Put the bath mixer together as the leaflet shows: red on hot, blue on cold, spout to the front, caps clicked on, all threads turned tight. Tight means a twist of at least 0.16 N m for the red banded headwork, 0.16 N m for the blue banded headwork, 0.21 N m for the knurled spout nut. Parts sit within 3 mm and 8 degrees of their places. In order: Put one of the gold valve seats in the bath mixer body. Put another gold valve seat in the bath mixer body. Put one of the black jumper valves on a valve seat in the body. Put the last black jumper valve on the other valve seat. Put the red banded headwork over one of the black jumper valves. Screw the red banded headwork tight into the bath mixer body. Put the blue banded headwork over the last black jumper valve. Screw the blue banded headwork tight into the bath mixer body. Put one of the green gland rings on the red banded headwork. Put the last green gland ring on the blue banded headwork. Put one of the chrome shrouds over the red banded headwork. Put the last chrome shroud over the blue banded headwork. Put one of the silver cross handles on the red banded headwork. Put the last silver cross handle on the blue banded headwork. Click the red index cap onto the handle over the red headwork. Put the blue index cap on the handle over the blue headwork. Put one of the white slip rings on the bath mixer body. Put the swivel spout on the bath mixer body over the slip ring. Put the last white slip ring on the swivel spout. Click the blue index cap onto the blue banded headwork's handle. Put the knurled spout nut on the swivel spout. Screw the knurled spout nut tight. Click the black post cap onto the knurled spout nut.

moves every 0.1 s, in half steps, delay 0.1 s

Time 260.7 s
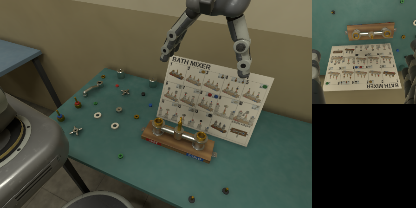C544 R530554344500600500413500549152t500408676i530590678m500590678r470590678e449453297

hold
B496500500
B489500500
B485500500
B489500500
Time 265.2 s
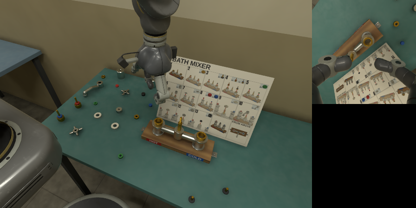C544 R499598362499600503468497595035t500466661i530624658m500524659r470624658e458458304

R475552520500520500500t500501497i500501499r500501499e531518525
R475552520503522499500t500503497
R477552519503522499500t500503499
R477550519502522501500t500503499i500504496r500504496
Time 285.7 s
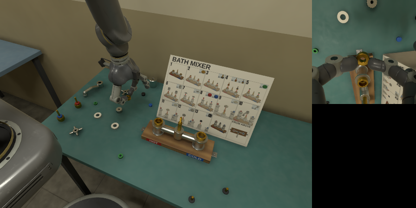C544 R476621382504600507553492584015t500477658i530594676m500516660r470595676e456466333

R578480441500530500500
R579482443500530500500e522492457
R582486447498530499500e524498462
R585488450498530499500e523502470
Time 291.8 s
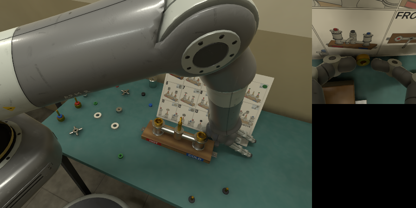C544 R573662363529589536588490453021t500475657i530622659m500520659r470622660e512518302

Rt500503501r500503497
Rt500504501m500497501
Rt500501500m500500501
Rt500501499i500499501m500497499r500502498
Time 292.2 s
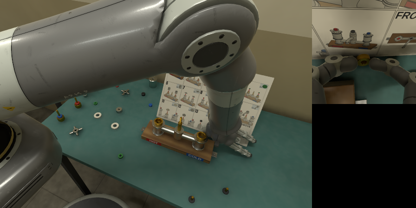C544 R573661363529589536588490453018t500478658i530624657m500519661r470621660e512518302

Rt500502498i500495505m500495497r500499500
Rt500503498i500493506m500494497r500498501
Ri500493506r500498501
Ri500495504m500493497r500499500
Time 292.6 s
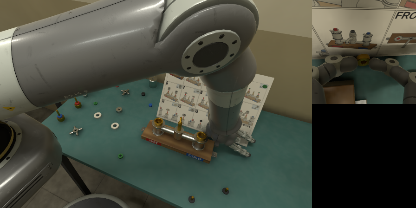C544 R573662363529589536588490453017t500477658i530619662m500518660r470616665e512518302

Rt500504498i500493505r500501500
Rt500505498i500493505m500492497r500501499
R500494500i500493505m500491496r500500499
R500488500t500506497i500492505m500490495r500496502
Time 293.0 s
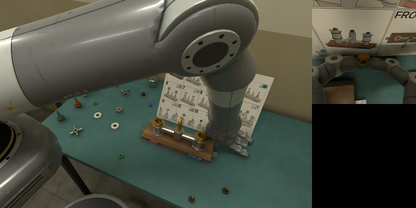C544 R573661363529588536588490453017t500477658i530613666m500518660r470613666e512517302

R500482500t500507497i500492505m500489495r500492505
R501478498498498499500i500492505r500492505
R505474493493494501500i500492505r500492505
R510474487487490506500i500493504r500492505
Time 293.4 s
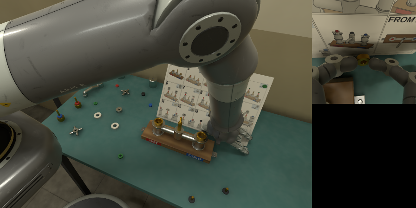C544 R573657362528589535589490455017t500477658i530604672m500518660r470605672e510513303

R516476476479484509500r500493504
R518482462470478510500
R519486454465474507500
R517490448461474506500t500506497i500498501m500490495
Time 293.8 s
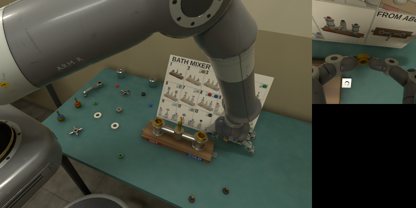C544 R577653354518596520595488472017t500477658i530599675m500518660r470598675e507510315

R514494445459474505500m500491495r500499500
R510498444458474502500
R507504440460474499500r500498500
R506506438460474497500i500499500r500497501
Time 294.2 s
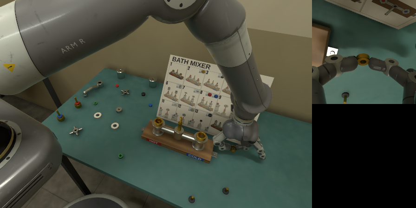C544 R579652341515599494599485496016t500477658i530598675m500517660r470597675e504512327

R505508435463476496500
R502514436465478495500
R501522444470482494500i500498501
R500526457478486495500
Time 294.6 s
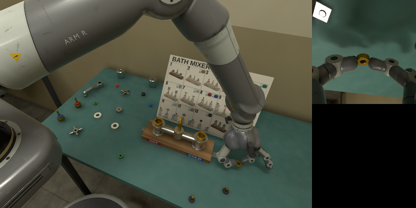C544 R580655327521594473597483516016t500477658i530597676m500517660r470594676e501516336

R500526472486492497500
R500524485494496498500
R499516497498498499500
hold
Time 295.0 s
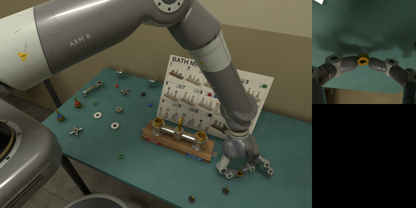C544 R580660323523592468596483521016t500477658i530595677m500517660r470594676e501520339

hold
hold
R500502500499500502500
R500506500499500504500
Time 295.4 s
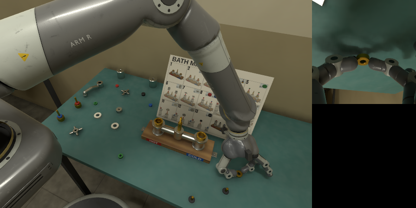C544 R580660323523592468596484521016t500477658i530595677m500517660r470594676e501521339

R500510500498502506500
R502512501498502506500
R502510501500500506500
R500510500500500506500t500504498m500493497
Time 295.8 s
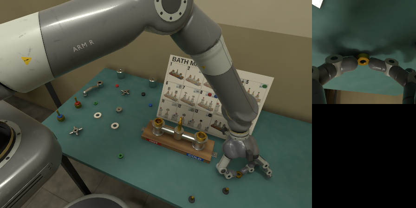C544 R580661323520592467597487521016t500477658i530596676m500517660r470594676e502523338

Rt500501499i500499500m500498499
Rt500499500i500499500m500501500
Rt500498500m500502500
Rt500496500i500499501m500504500
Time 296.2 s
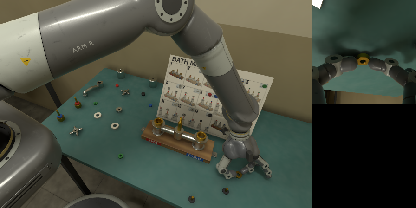C544 R580662323520593468597486520018t500477658i530596675m500518660r470594676e502523338

Rt500495500m500505500
Rt500492500i500511495m500510500r500515492
Rt500494500i500522487r500520489
Rt500496500i500521487m500506500r500522486
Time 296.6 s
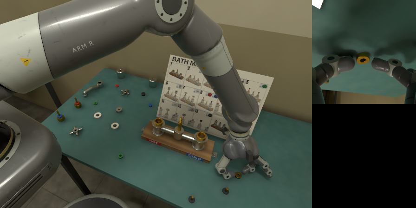C544 R580662323519593468597487520033t500470658i530606671m500526660r470605671e502524338

Rt500499500i500517488r500517488
Ri500511491r500512491
Ri500506495
Ri500504496r500503497
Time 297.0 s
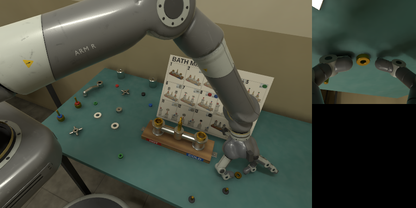C544 R580663323518593467597489521036t500469658i530623659m500529660r470624658e503525338

Rr500501499
Ri500501499
hold
hold
R500490500e500490494
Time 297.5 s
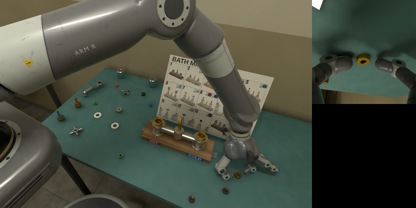C544 R580663323518593467597489521036t500469658i530625657m500529660r470625657e503525338

R500480500e501480487
R501480498506500502500e503478482
R501484498511500504500e509476467
R501486496521500506500e520468435
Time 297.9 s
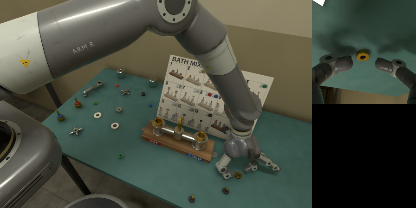C544 R580660323517593468597489521036t500469658i530625657m500529660r470625657e503521335

R501484496531500508500e527464407
R500484494535500510500e528470395
R501486496535498510500
R503494499527498509500
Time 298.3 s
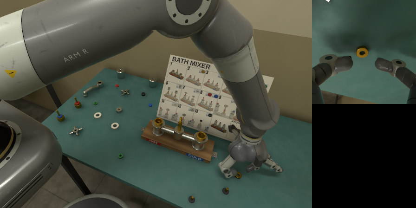C544 R580656323511599490598491519036t500469658i530625657m500529660r470625657e509514313

R503498497517500505500
hold
hold
hold
